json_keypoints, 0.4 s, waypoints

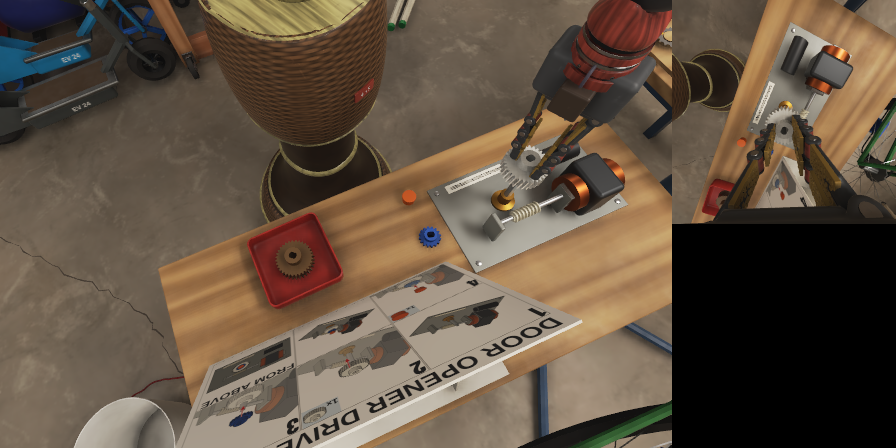R 573 -54 156, 1 -1 -100, 100 6 0, 26. Camera 601 -447 643, -31 24 -92, 73 68 -7
{"arm": {"points": [571.9, -52.9, 275.8, 549.6, -55.7, 155.7, 595.5, -52.9, 155.9]}}

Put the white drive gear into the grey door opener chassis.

{"arm": {"points": [574.7, -47.9, 261.5, 566.0, -49.2, 141.4, 585.9, -47.9, 141.6]}}
